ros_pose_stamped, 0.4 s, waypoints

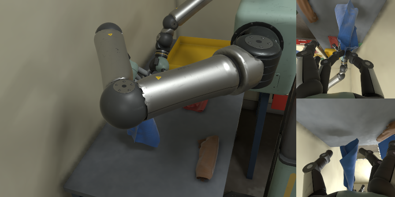R 485 -124 174, 1 71 -70, -100 0 -1, 69, tips 0 -44 145, 23 102 129, 0 43 147, -23 102 129. L 474 103 363, 1 -53 -85, 100 0 1, 0, tips 0 8 146, 23 -78 145, 0 -8 148, -23 -78 145. Base. Camera 60 932 998, 32 -73 -61, -94 -35 -7
right_pose: {position: {x: 0.4846, y: -0.1238, z: 0.1737}, orientation: {x: -0.652, y: 0.652, z: 0.269, w: 0.278}}
right_gripper: {position: 0.0693}
right_thumb: {thumb_x: 0.0000, thumb_y: -0.0442, thumb_z: 0.1448}
right_index: {index_x: 0.0230, index_y: 0.1020, index_z: 0.1294}
right_middle: {middle_x: 0.0000, middle_y: 0.0429, middle_z: 0.1469}
right_ring: {ring_x: -0.0230, ring_y: 0.1023, ring_z: 0.1295}
left_pose: {position: {x: 0.4737, y: 0.1034, z: 0.3630}, orientation: {x: 0.679, y: 0.680, z: -0.194, w: 0.200}}
left_gripper: {position: 0.0000}
left_thumb: {thumb_x: 0.0000, thumb_y: 0.0080, thumb_z: 0.1457}
left_index: {index_x: 0.0230, index_y: -0.0776, index_z: 0.1451}
left_middle: {middle_x: 0.0000, middle_y: -0.0077, middle_z: 0.1483}
left_ring: {ring_x: -0.0230, ring_y: -0.0777, ring_z: 0.1448}
base: {forward: 0.0000, left: 0.0000, turn_left: 0.000}

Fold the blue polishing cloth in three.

right_pose: {position: {x: 0.4627, y: -0.1074, z: 0.1872}, orientation: {x: -0.616, y: 0.617, z: 0.343, w: 0.350}}
right_gripper: {position: 0.0699}
right_thumb: {thumb_x: 0.0000, thumb_y: -0.0445, thumb_z: 0.1448}
right_index: {index_x: 0.0230, index_y: 0.1023, index_z: 0.1291}
right_middle: {middle_x: 0.0000, middle_y: 0.0433, middle_z: 0.1469}
right_ring: {ring_x: -0.0230, ring_y: 0.1027, ring_z: 0.1292}
left_pose: {position: {x: 0.4572, y: 0.1065, z: 0.4212}, orientation: {x: 0.668, y: 0.668, z: -0.230, w: 0.233}}
left_gripper: {position: 0.0001}
left_thumb: {thumb_x: 0.0000, thumb_y: -0.0132, thumb_z: 0.1341}
left_index: {index_x: 0.0230, index_y: -0.0777, index_z: 0.1450}
left_middle: {middle_x: 0.0000, middle_y: 0.0258, middle_z: 0.1286}
left_ring: {ring_x: -0.0230, ring_y: -0.0790, ring_z: 0.1447}
base: {forward: -0.0003, left: -0.0009, turn_left: 0.000}
